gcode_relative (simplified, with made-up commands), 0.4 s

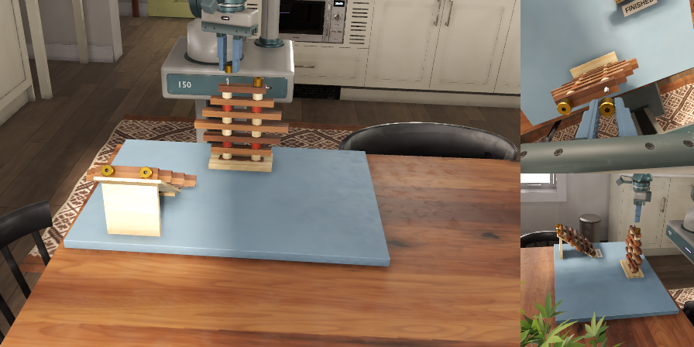R 410 70 1012, 1 -1 -100, -31 -95 0, 20. Camera 1604 166 1402, -88 -2 -48, -3 100 3

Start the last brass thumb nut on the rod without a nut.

G91 G1 X0.1 Y-1.1 Z-0.3 A-0.1 B0.1 C3.2 S0.0
